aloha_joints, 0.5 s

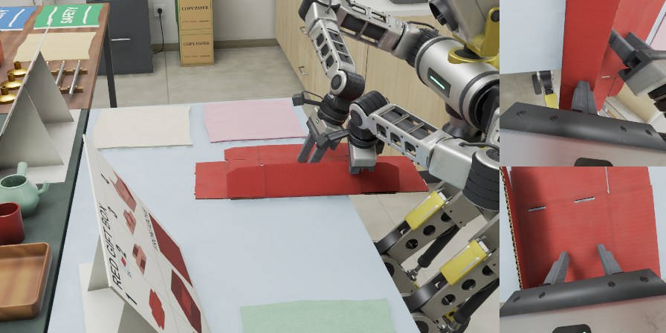R joints 113 14 -111 115 -101 72 -76, 410 -9 18, 42 -1 -91, -2 -100 0, 54. L joints 96 58 -89 127 -68 67 -123, 329 102 58, -7 -49 -87, -13 -86 50, 0. Torso joints 229. Base. Camera 753 1302 739, -14 -87 -48, -99 16 -1
[1.674, 1.019, -1.551, 2.217, -1.191, 1.173, -2.138, 0.00, 1.978, 0.242, -1.941, 2.013, -1.762, 1.254, -1.322, 0.49, 0.229, 0.000, 0.000, 0.000]

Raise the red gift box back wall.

[1.686, 1.175, -1.490, 2.176, -1.083, 1.301, -2.306, 0.00, 1.971, 0.237, -1.945, 2.008, -1.762, 1.250, -1.325, 0.50, 0.229, 0.000, 0.000, 0.000]
